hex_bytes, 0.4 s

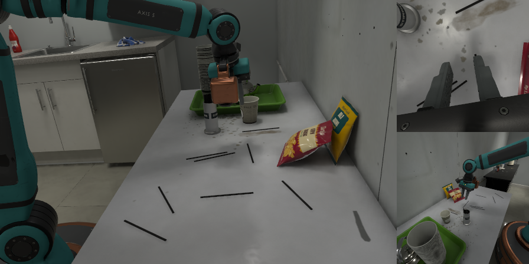R 76 295 924, 12 97 20, 98 -8 -20, 28. Camera 431, -4 38 92, 99 11 0

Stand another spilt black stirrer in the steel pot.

6E78E49D988B4CF69BBDF
